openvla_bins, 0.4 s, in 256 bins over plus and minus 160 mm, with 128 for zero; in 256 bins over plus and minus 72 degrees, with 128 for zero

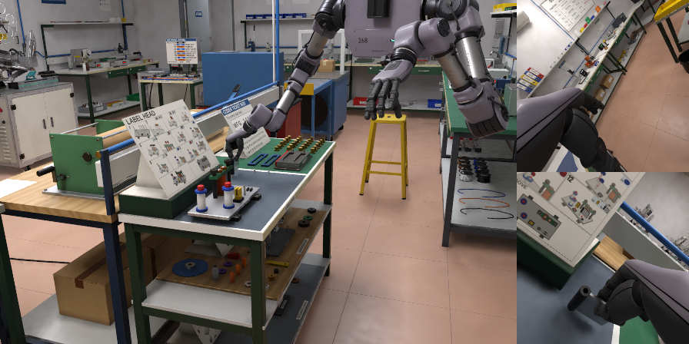R -101 -59 2010, -4 95 32, -94 -14 31, 0, tips 15 38 125, 21 53 126, 5 54 125, -12 41 58, -27 38 53. L 320 -146 1202, 4 99 10, 76 -9 64, 96, tips 15 12 123, 26 -105 124, 5 -106 125, -16 -106 122, -40 -102 103. Base. Camera 1424, -2 -95 -30

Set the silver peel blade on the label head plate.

141 112 66 128 128 128 0 128 128 128 128 128 128 128 128 128 128 129 127 128 129 127 128 128 128 128 128 128 255 128 128 128 128 128 128 128 128 128 128 128 128 128 128 128 128 128 128
